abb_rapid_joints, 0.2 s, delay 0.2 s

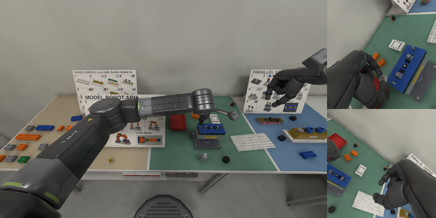R joints 84 84 -50 123 84 -90 38, 370 -367 1214, 0 0 -100, 100 -1 0, 10, tips 15 29 125, 15 64 126, 6 43 74, -10 40 66, -21 39 59. L joints 77 -5 -82 86 45 -78 60, 435 -193 1025, 0 0 -100, -86 51 0, 5, tips 18 -32 106, 18 -60 109, 7 -45 64, -10 -42 57, -22 -42 52. Torso joints 374. Base. Head 0 45. Camera 74 -4 1469, 71 0 -71, 0 -100 0
T_ROB_R: MoveAbsJ [83.7,84.0,-50.0,123.2,84.4,-89.7,38.2], vmax, fine, tool0;
T_ROB_R: g_MoveTo 9.7;
T_ROB_R: Set_thumb [15.3,29.2,124.7];
T_ROB_R: Set_index [15.1,64.4,125.7];
T_ROB_R: Set_middle [6.2,43.2,73.8];
T_ROB_R: Set_ring [-9.8,39.9,66.0];
T_ROB_R: Set_little [-21.4,39.5,59.4];
T_ROB_L: MoveAbsJ [77.0,-4.8,-82.2,86.1,44.5,-78.3,59.8], vmax, fine, tool0;
T_ROB_L: g_MoveTo 5.4;
T_ROB_L: Set_thumb [18.1,-32.2,106.5];
T_ROB_L: Set_index [17.9,-60.4,108.8];
T_ROB_L: Set_middle [6.5,-44.7,64.3];
T_ROB_L: Set_ring [-10.2,-42.4,57.1];
T_ROB_L: Set_little [-21.6,-41.6,52.0];
Set_torso [374.0];
Set_base [0.0,0.0,0.0];
Set_head [0.1,44.9];

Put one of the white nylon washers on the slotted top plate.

T_ROB_R: MoveAbsJ [83.8,83.9,-49.9,123.1,84.5,-89.9,38.3], vmax, fine, tool0;
T_ROB_R: g_MoveTo 9.3;
T_ROB_R: Set_thumb [16.0,28.9,124.7];
T_ROB_R: Set_index [14.9,64.2,125.7];
T_ROB_R: Set_middle [6.3,43.2,73.6];
T_ROB_R: Set_little [-21.7,40.0,58.8];
T_ROB_L: MoveAbsJ [78.0,-4.6,-86.9,85.8,45.1,-74.7,62.9], vmax, fine, tool0;
T_ROB_L: g_MoveTo 0.0;
T_ROB_L: Set_thumb [17.9,-35.2,104.6];
T_ROB_L: Set_index [18.7,-56.0,106.2];
T_ROB_L: Set_middle [6.5,-44.8,64.3];
T_ROB_L: Set_ring [-10.5,-41.8,57.7];
T_ROB_L: Set_little [-21.0,-41.2,52.5];
Set_torso [373.0];
Set_head [0.0,44.9];
